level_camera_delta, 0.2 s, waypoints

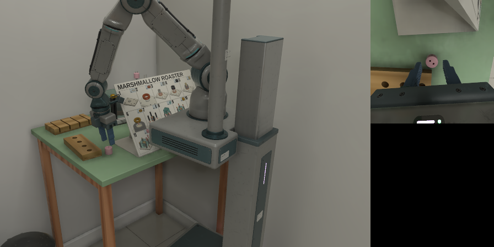R -296 555 1208, 10 99 11, 73 0 -69, 44. Base. Camera 617, 1 37 93, 100 -2 0

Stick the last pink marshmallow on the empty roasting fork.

R500506500500500500500 B500500500
